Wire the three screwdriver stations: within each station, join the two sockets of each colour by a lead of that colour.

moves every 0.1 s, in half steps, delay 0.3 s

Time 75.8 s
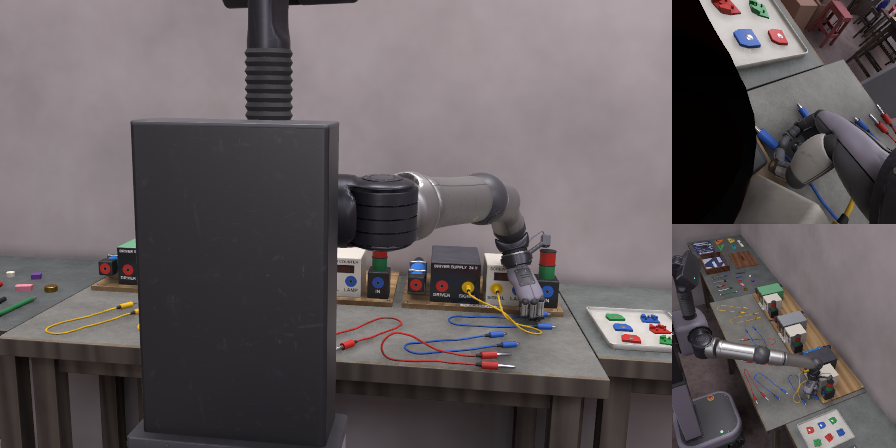C511 R609615600513594532518530406000t515530590i516544591m506537560r492534553e568543545

Rt502510495i502492496m500500498r500501498
hold
R498496501500498500500t502512494i502491495m500500498r500501498
R498482501498492501500
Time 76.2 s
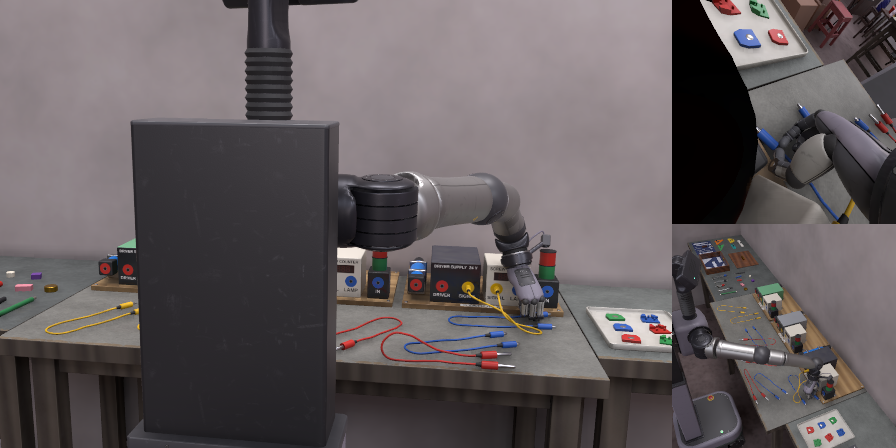C511 R610615600513594532518530406000t514530591i516544591m506537556r492534551e568543545

R496460497496478500500t502513493i502490494m500501498r500501498
R496434491489456496500t501511494i502491494
R489420481483430493500t501509495i502491495
R483418464477408489500t501510494i502490494
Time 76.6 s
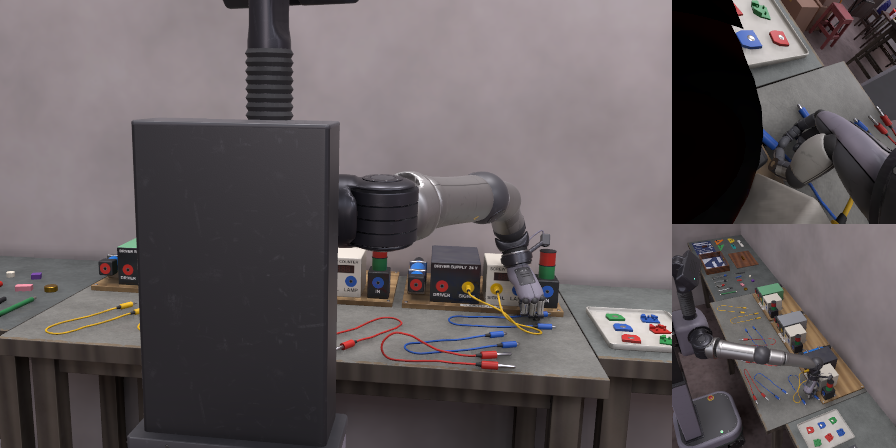C511 R610614600512594532520529407000t515530591i516544592m506537554r492535548e568542545

R474436446475396485500t501511493i502490493
R463466431475390481500t501511494i502490494
R459496447480398481500
R466510472487430486500
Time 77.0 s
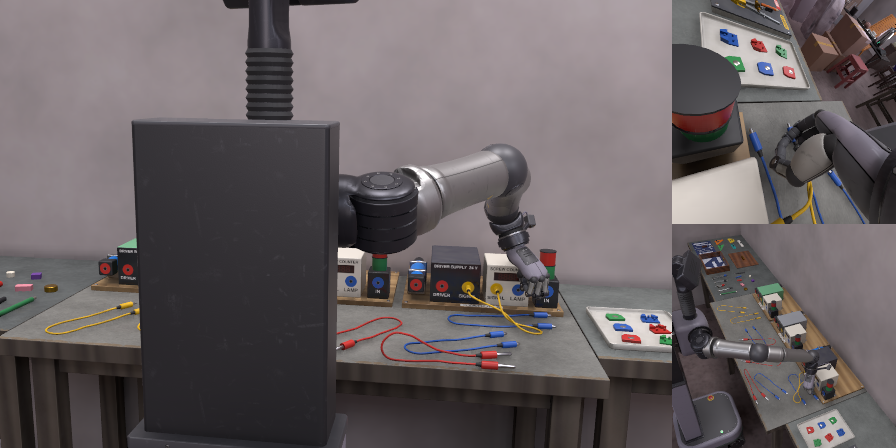C511 R608602597504597526556519420000t515533589i516541590m506538553r492536547e574530538

R481508493495464494500t502512494
hold
Rm500500499
Rt501506497i501495497m500500498r500501498
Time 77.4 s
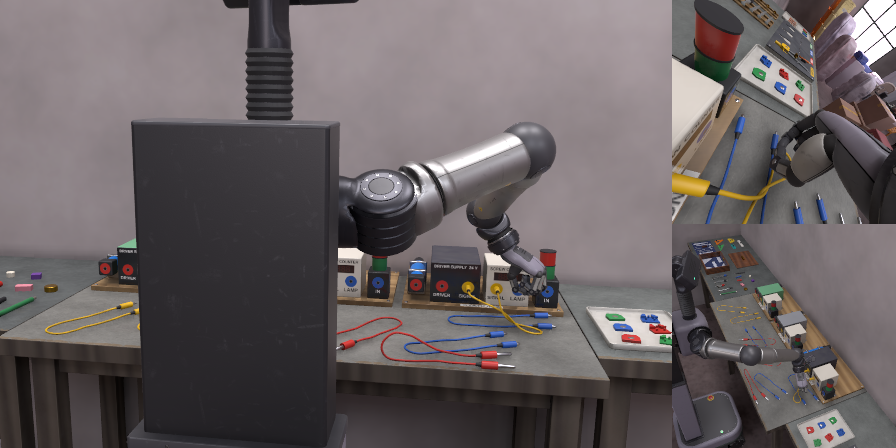C511 R603600589503598517590505458000t515533590i516541591m506538553r492536547e581520525

R499500503500498500500t500501499i500500499
R502506519499494498500m500500501r500500501
R508516536500488496500m500499503r500499503
R514532556498480492500m500499504r500498504
R515544564498478492500m500499504
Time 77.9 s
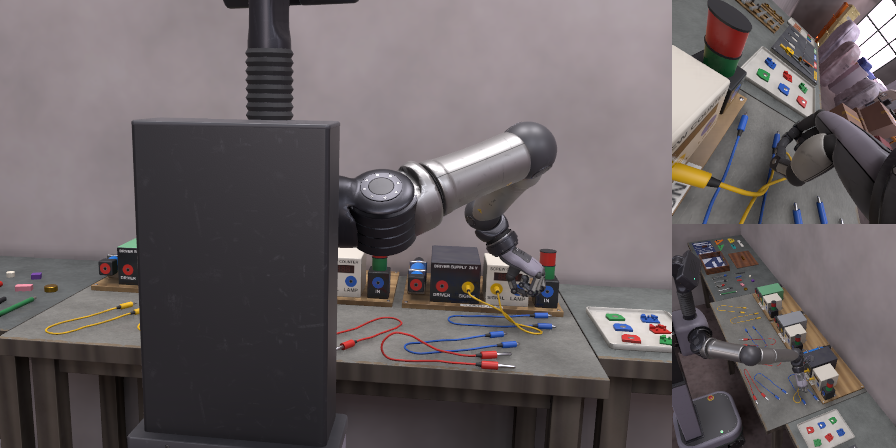C511 R603601589502598517592505460000t515533590i516541591m506538552r492537546e581520525

R512552557499482494500r500499502
R507552543
R505546524
R502536514
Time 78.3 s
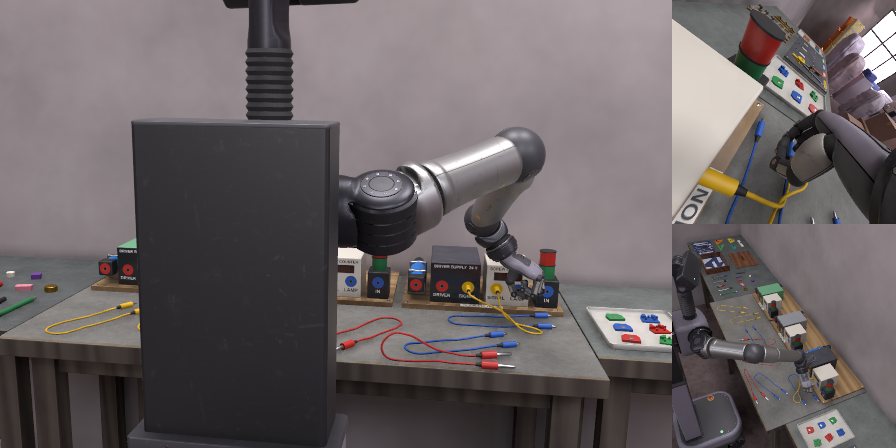C511 R605605596504599516595501468000t514533590i516542591m506537555r492535549e577523531

R500524504
R499516503
hold
hold
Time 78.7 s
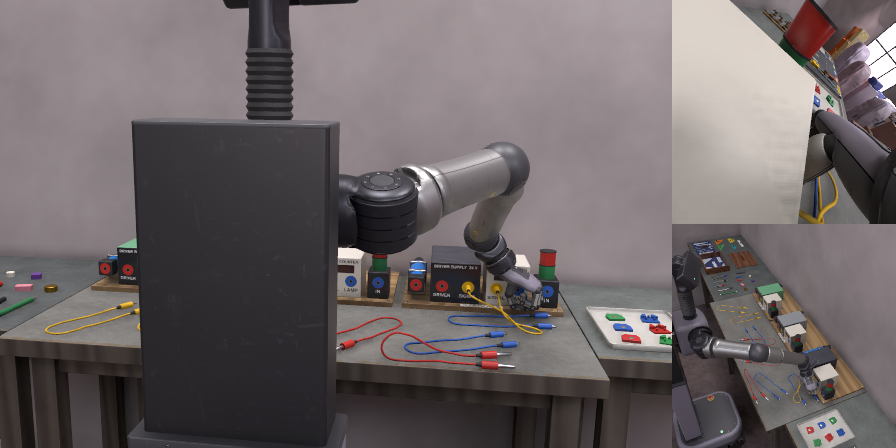C511 R606613602505599516596500473000t514533590i516542591m506537557r492535550e574529538

hold
hold
R497498495
R497498493
